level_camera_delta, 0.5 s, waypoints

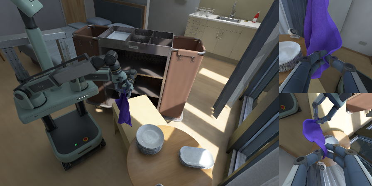R -61 584 705, 29 96 0, 89 -27 37, 0, tips 0 -6 143, 12 7 144, -12 7 143. L -82 731 779, -27 42 -87, -96 -10 26, 0, tips 0 8 146, 12 -3 148, -12 -3 147. Camera 1594, 4 64 76, 100 -6 0

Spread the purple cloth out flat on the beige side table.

R570544578501490479500t500508497i500489495m500491496 L572476612550475492500t500468479i500527483m500526484
